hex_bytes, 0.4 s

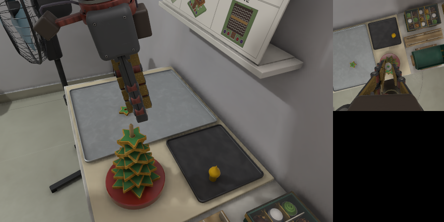R -39 255 304, 18 98 5, 23 1 -97, 20. Camera 497, 3 65 76, 100 -4 0

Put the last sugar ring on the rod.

7B28167FC800800800DF4
